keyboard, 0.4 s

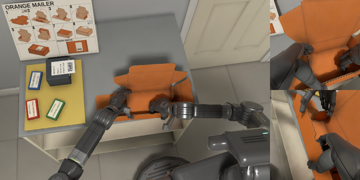R 144 1231 434, 1 100 -2, -77 2 64, 43, tips 17 20 124, 21 80 124, 4 76 124, -13 73 122, -27 76 109. L 9 1180 463, 57 82 9, 10 4 -99, 96, tips 15 17 120, 21 -109 122, 7 -110 123, -14 -112 119, -28 -106 101. Base. Camera 2048, 2 91 42, 100 -2 0

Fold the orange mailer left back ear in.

R> x15 thumb 0 -1 -1 L> d1 f1 x5 thumb -1 -8 2 index 0 4 2 middle 0 1 0
